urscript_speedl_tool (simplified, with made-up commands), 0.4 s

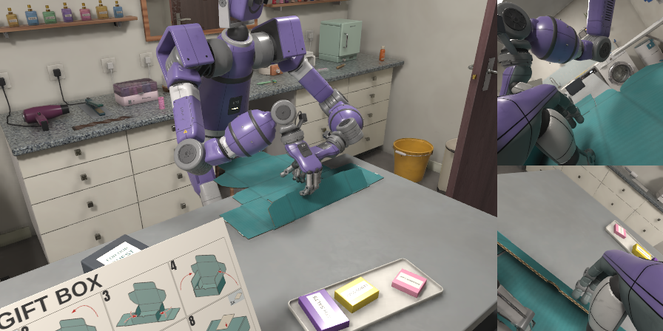R 147 563 1006, -10 99 12, 64 15 -76, 72, tips -4 -27 113, 22 59 125, 5 60 125, -13 60 122. L 157 599 1120, -40 87 -30, 69 50 52, 43, tips 17 -22 123, 21 -80 125, 4 -80 125, -12 -81 122. Base. Camera 1467, -1 44 90, 100 3 0

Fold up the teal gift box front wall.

right: speedl(in_tool([0.002, -0.013, 0.010, 0.00, 0.00, 0.00]), a=5)
right: rq_move(83)
right: set_thumb([0.000, 0.000, 0.000])
right: set_index([-0.006, -0.002, 0.003])
right: set_middle([-0.004, -0.002, 0.002])
right: set_ring([0.000, 0.000, 0.000])
left: speedl(in_tool([0.000, 0.000, 0.000, 0.00, 0.00, 0.00]), a=5)
left: rq_move(41)
left: set_thumb([0.000, 0.004, -0.003])
left: set_index([0.000, 0.000, 0.000])
left: set_middle([0.000, 0.000, 0.000])
left: set_ring([0.000, 0.000, 0.000])
set_base([0.000, 0.000, 0.000])
